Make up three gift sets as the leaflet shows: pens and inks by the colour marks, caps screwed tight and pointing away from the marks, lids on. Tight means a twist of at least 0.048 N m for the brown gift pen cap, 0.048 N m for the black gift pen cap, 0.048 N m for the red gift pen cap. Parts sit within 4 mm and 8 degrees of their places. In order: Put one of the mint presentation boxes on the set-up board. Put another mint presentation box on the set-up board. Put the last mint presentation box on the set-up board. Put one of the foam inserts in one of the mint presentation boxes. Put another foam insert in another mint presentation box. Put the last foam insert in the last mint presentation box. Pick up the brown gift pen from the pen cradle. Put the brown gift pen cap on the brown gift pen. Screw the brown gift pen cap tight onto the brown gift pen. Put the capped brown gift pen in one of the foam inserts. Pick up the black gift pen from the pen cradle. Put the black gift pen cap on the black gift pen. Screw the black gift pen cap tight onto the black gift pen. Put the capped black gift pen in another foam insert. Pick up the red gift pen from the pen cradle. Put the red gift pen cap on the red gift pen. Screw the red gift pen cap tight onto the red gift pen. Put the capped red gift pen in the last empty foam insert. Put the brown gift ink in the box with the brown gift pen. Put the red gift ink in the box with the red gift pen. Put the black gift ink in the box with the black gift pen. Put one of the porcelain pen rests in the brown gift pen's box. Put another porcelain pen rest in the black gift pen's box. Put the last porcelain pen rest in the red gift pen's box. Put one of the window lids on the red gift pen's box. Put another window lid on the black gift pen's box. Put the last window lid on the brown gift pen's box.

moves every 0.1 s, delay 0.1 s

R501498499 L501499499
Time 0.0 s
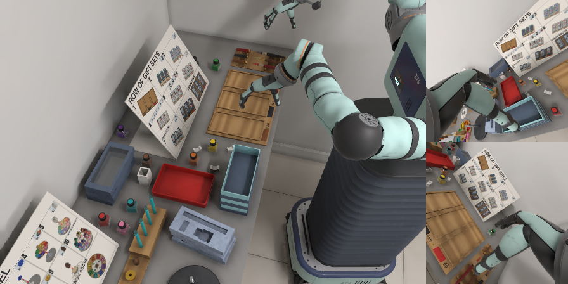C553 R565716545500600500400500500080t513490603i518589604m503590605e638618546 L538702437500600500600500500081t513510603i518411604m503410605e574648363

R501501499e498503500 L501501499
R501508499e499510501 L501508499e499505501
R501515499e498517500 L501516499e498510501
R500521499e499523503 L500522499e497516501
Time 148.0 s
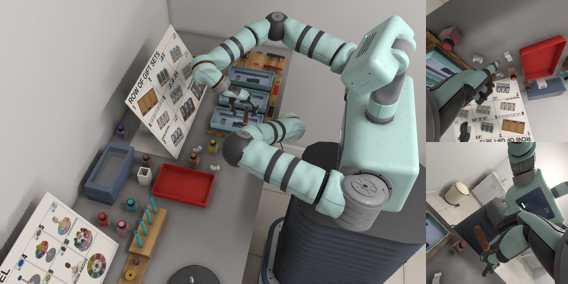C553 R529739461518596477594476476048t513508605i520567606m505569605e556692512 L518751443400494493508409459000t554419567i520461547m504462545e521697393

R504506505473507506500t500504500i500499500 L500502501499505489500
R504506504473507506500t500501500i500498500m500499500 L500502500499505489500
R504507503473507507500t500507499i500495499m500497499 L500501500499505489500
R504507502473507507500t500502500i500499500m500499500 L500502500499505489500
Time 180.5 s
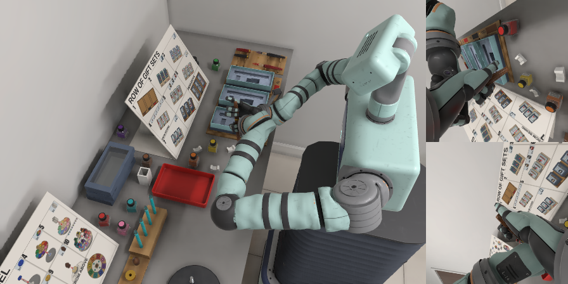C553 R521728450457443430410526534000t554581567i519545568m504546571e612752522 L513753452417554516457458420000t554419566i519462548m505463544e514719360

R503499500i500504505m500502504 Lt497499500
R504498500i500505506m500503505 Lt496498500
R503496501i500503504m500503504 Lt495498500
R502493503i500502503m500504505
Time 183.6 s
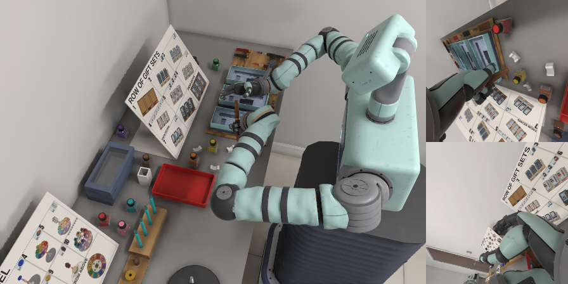C553 R520718459472469409406526521047t513508605i520567605m505569605e611720539 L513751450412547502469444424000t545416565i519463547m505463544e514715368

R495505497524483493500t500503500m500496500 L501494495489494507500
R495505497524483493500t500500499i500499500m500499500e480476502 L500494495489493507500
R495505496524483493500t500509499i500496500m500495499e476477500 L500494495489494507500
R495505496524483493500t500502500i500499500m500499500e471480496 L500494495489494507500
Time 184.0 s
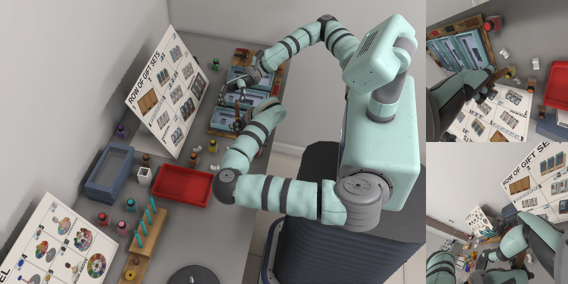C553 R519722458492501400405531508039t513512605i520564605m505565605e606713540 L513749448408537488481430431000t545416565i519463547m505463544e515711375

R495506496524483493500t500508499i500495499m500496499 L501494495490493507500
R495506495524483493500t500498500i500501500m500501500 L501494495490493507500
R495506494525483493500 L501494495489494507500
R495506494525483493500 L500494494489494507500
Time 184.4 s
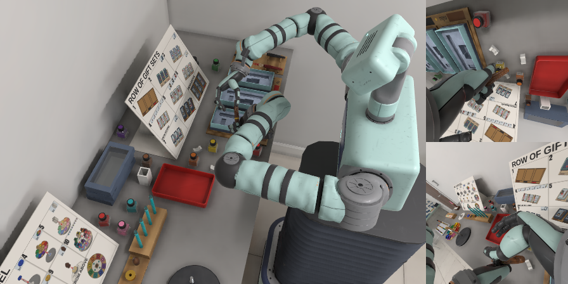C553 R517726457519535408409540496030t513518604i520561605m505562605e592705538 L512747446406524474495419442000t545416565i519463547m505463544e517705383

R495506494524483493500 L500494494489494507500
R495506493524483493500 L501495495490494507500
R496507493524483494500 L501495495490493507500
R498504495517488496500 L500495496493495505500
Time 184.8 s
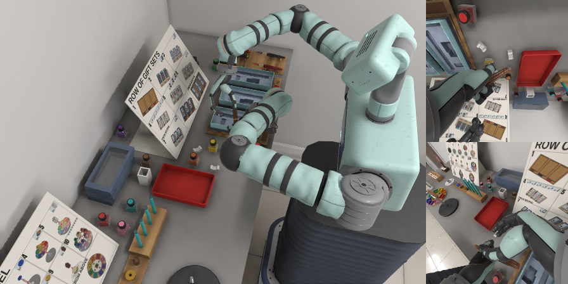C553 R515731455549562438417555489035t513515604i520563605m505563605e571696527 L512744444408506462511410459000t545416565i519463547m505463544e522696393

R500500497507495499500 Le501507502
R501499498503498500500 L502498499499499500500i501498497m500498496e498517496
R499503496510493497500 L501497497496498503500t501500500i500499500m500499500e503502504
R496507494518487495500 L500496495492496506500t505502501i500499504m500498508e510483515
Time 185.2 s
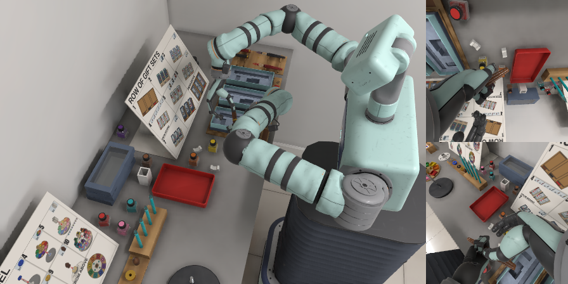C553 R515732455555567450420558489036t513515604i520563605m505563605e569694525 L512743443409501458515408464000t545416565i519463547m505463543e522698394

R495508492522484494500 L500495494490494507500t506502501i500497510m500497515e515478521
R496508492524483493500 L499494494490494507500t506503501i500496510m500497514e515483519
R497508492523483494500 L500494494490494506500t505502501i500496508m499497511e513489515
R497508492521485495500 L500495494491494506500i500496505m499496508
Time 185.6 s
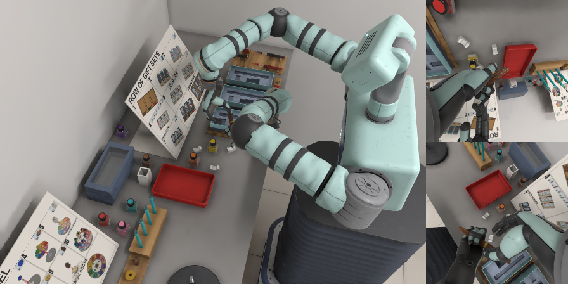C553 R513737454571570491430571492036t513515604i520563605m505563605e553687506 L511741441414484452529406481000t551418566i519461556m505461557e530689403

R498506494517488496500 L500495496493496505500
R499503496511492497500 L501496497496497503500m500499500e504502504
R501501498505496499500 Li500498502m500500501
Li500499501
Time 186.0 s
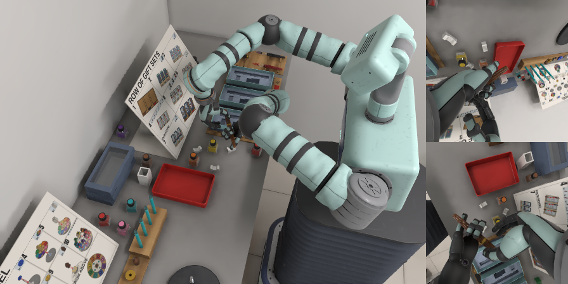C553 R512740453575564516435576497036t513515604i520563605m505563605e548685497 L511740439418474449535407491000t554419567i519458560m504458562e533687406

R501499499 L501499500500500500500t499500500m501500500
Lt498499500i500500499
Lt497499499m500500499
R501498499501500500500t500501500i500499500m500499500 L501498498t497498499i500500498m500500498
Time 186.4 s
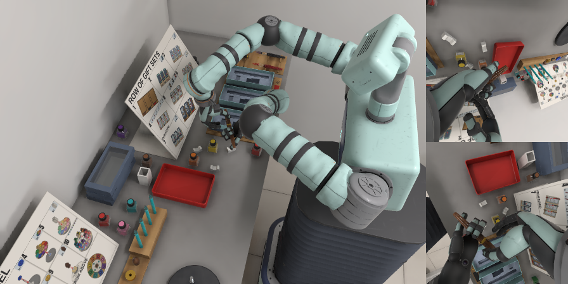C553 R512740453575564517435576497036t513515604i520563605m505563605e548685496 L511740440419474448535407492000t553419567i519457561m505459562e533688407

R503499499503500501500t500505500i500498500 Lt497499499
R505501500504501501500t500502500 Lt496498499i500500498m500500497
R507503501504501501500t500502500m500499500 Li500500498
R508504501503500501500t500507499i500496499m500496499 Lt497499500m500500498
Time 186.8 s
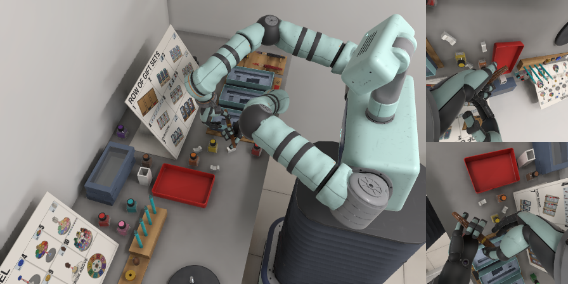C553 R512740453574564519434576500032t513518604i520562605m505563605e548684496 L511740439419474448535407492000t549417566i519457560m504458560e533688406

R508504501t500502500i500498500m500497500 Lt498499500m500500498
R507504501t500504500i500497500 Li500500499
R505502500t500498501i500500501m500500501
R503500499t500503500i500498500m500499500
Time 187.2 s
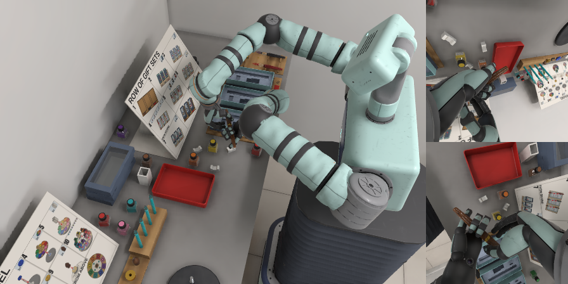C553 R516743454574564521434575502025t513521604i520559605m505560605e549684498 L511740439418474448535407492000t546416566i519458558m504458558e533688406

Rt500498500i500501500 Lt501501500
Lt502501500
R501498499t500501500i500498500m500499500 Lt503502501
Rt500504500i500495500m500496500 Lt504502501
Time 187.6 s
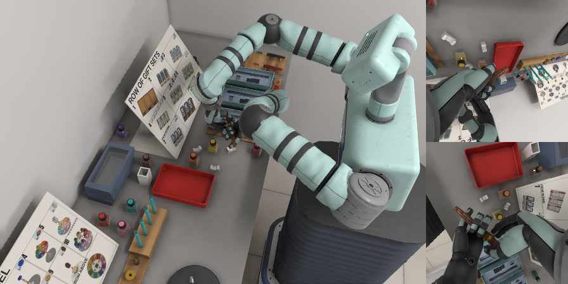C553 R516743454574564521434575502026t513520604i520559605m505559605e549684498 L511740439419474448535407492000t547417566i519458558m504459557e533688406

hold
Rt500504500i500495500m500496500 Lt503501500
Rt500503500i500495500m500496500
Rt500503500i500495500m500496500 Lt502501500
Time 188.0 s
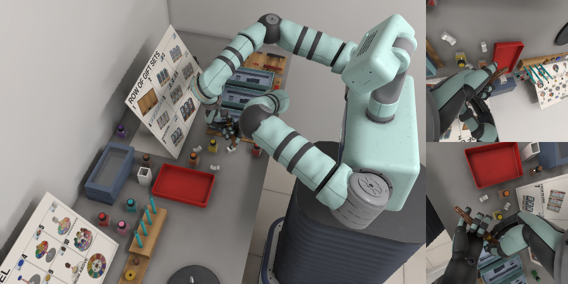C553 R516743454574564521434575502015t513525604i520553606m505554605e549684499 L511740439418474448535407492000t551418566i519458558m504459557e533688406

Rt500503500i500494500m500496500
Rt499500500i500499499m500496500
Rt500499500i500500499m500496500 Lt501500500
Rt500506498i499495498m500499499
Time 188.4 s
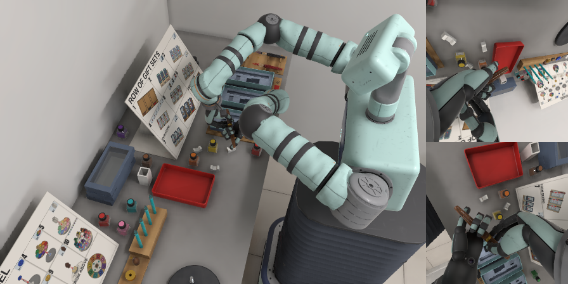C553 R516743454574564521434575502012t513525605i520550606m505550605e549684499 L511740439418474448535407492000t552419567i519458558m504459557e533688406

Rt501514496i499492498m500497498
Rt502521493i498489497m500494497
Rm500493497
Rt502517494i498489496
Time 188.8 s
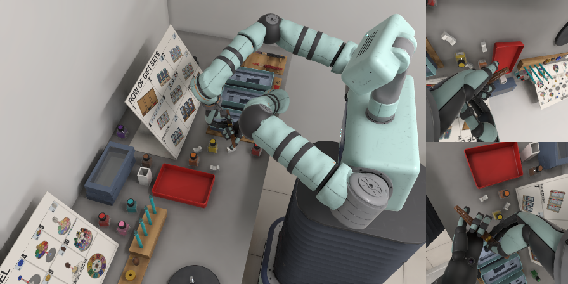C553 R516743454574564521434575502004t513531603i520548605m505549604e549684498 L511740439418474448535407492000t553419567i519458558m504458557e533688406

Rt501507497i499494498m500498499
Rt500501500i500497499m500502501
Rt500497501i500498500m500504502
hold
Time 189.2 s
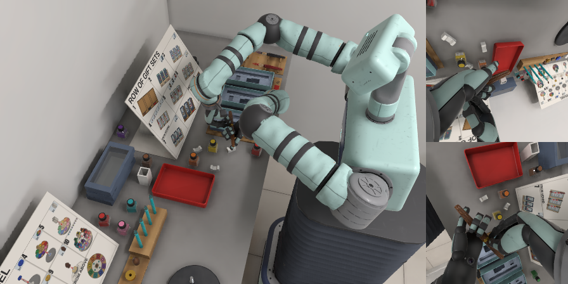C553 R516743454574564521434575502000t513535602i519545605m505546603e549684498 L511740439418473449535407492000t553419567i519458558m504458557e533688407

Rt500495501i500503500m500505501
Rt499489502i501510501m500509501
Rt499484502i502515501m500513501
Rt500485502i501514501
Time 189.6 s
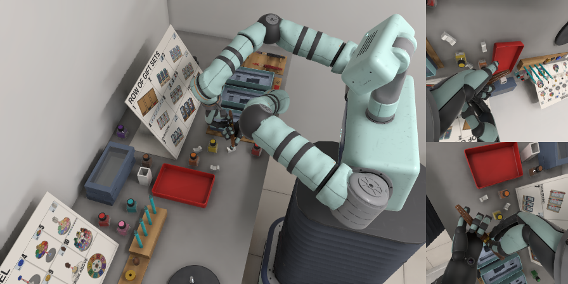C553 R516743454574564521434575502010t513528604i520550605m505553605e549684498 L511740439418473449535407492000t553419567i519458558m504458557e533688407

L501498499500500500500
Rt500496500i499504500
hold
hold
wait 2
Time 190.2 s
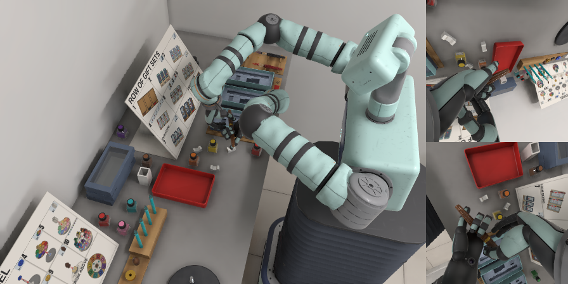C553 R516743454574564521434575502032t513517605i520562606m505561605e549684499 L511739439418473449535407492000t553419567i519458558m504458557e533688407

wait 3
R498496498m500501500
R496494498500501500500
R497494500499503500500
R499495502497505500500
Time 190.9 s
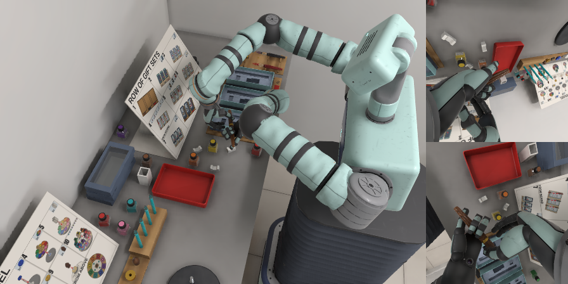C553 R514742454574564519434575503032t513517605i520562606m505562605e549684498 L511739439418473449535407492000t553419567i519458558m504458557e533688407

R501496504496507501500
R503498505495507501500t500501500i500499500m500499500
R504499505495506501500
R506500504497505500500t500503500i500498500m500497500
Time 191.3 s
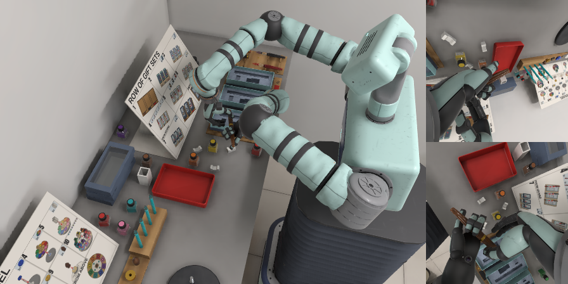C553 R515741456575566508434575504032t513517605i520561606m505562605e551684502 L511739439418473449535407492000t553419567i519458558m504458557e533688407

R507503501t500504500i500497500m500499500
R507504499t501510498i500494499m500496499
R506503499t500501500i500499500m500499500
Rt500498500i500501500
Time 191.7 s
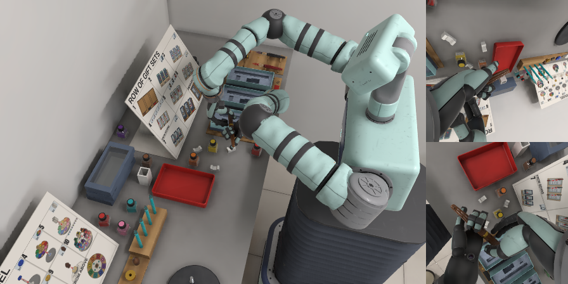C553 R518743456575566504434575505022t513523604i520557605m505559605e553685505 L511739439418473449535407492000t553419567i519458558m504458557e533688406

hold
R501499499t500501500i500497500m500498500
Rt500504500i500495500m500495500
Ri500495500
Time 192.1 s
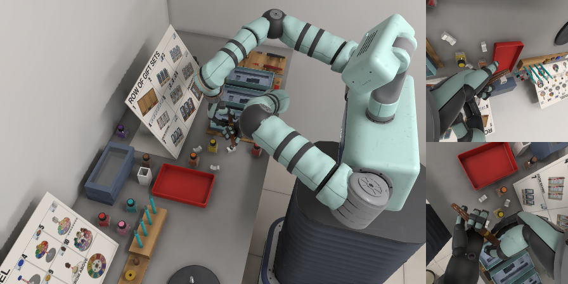C553 R518743457575566504434575505024t513521604i520557605m505558605e553685506 L511739439418473449535407492000t553419567i519458558m504458557e533688406

Rt500504500i500494500m500495500
Rt500503500i500494500m500495500
Rt500503500i500494500m500495500
Rt500503500i500499499m500495500
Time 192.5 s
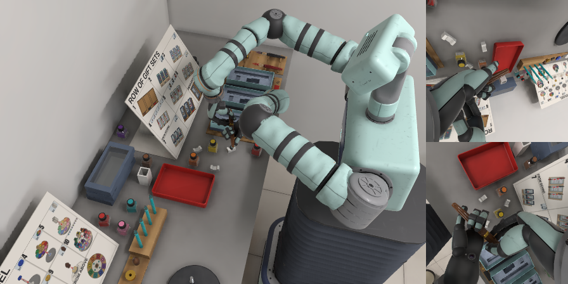C553 R518744457575566504434575505013t513525604i520551606m505552605e553685506 L511739439418473449535407492000t553419567i519458558m504458557e533688407

Rt500503499i500497498m500499499
Rt501510497i499494498m500497498
Rt501517494i498490497m500494496
Rt501517494i498489497m500493497
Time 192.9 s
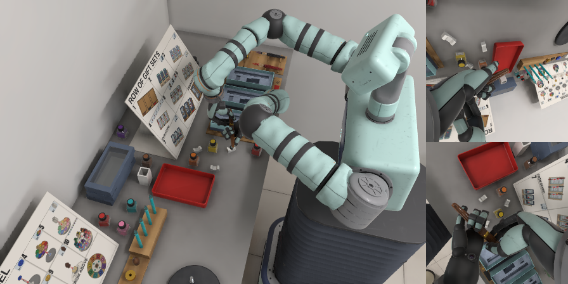C553 R518744457575566504434575505010t513527604i520550605m505550604e553685506 L511739439418474449535407492000t553419567i519458558m504458557e533688406

Rt501517494i498489496m499492497
hold
Rm499493497
hold
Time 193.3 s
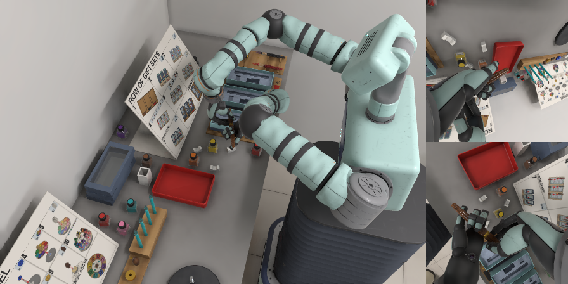C553 R518744457575566504434575505009t513528604i520549605m505549605e553685506 L511739439418474449535407492000t553419567i519458558m504458557e533688406

L501499498
L501499497
R501498500 L501499495
R501497504 L501500492e499495498
R500497508 L502500488e499492498
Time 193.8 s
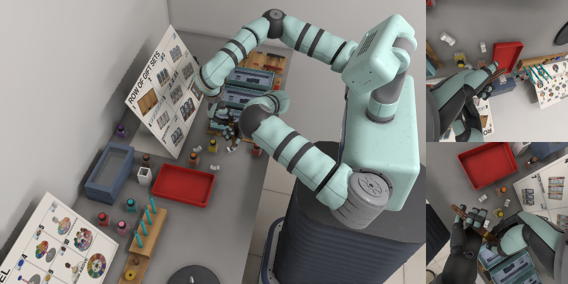C553 R518743457575566504434575505008t513528604i520549605m505549604e553685506 L511740438418474449535407492000t553419567i519458558m504458557e533686406

R500497511 L502501484
R500496513 L502501482
R500496510 L502500484
R501497507 L501500487
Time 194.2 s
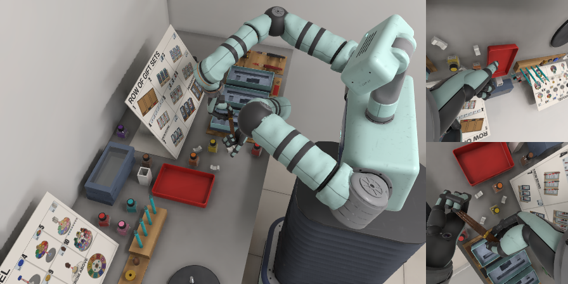C553 R518743462575566504434575505008t513528604i520549605m505549604e555685509 L512741432418473449535407492000t553419567i519458558m504458557e532683405

R501498503 L501500492t501501500i500502500m500501503
hold
Li500501500
L501498499
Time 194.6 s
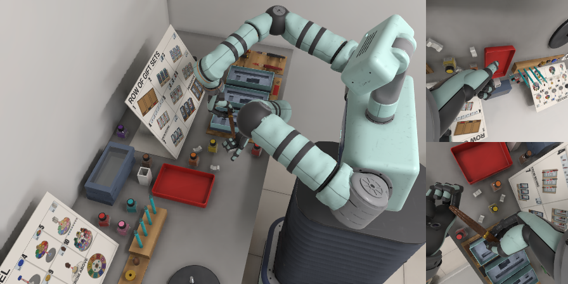C553 R518742464575566504434575505008t513528604i520549605m505549604e556685510 L512741430418473449535407492000t554420566i519459558m504459560e531682404

hold
R501500501499497502500
R502503503499494504500
R502506507499489506500
R503509510498484508500
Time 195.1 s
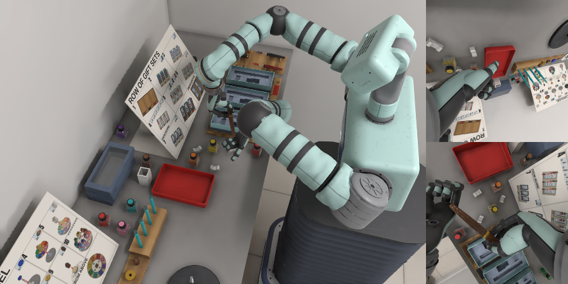C553 R518743465573568507432573501008t513528604i520549605m505549604e556686511 L512741429418474449535407492000t554420566i519459558m504459560e531682404

R504512512496481509500
R504513513496480509500t501510496i499494498m500496498
R504512513495480508500m500497499
R504512513494480508500t500492504i501504502m501503503
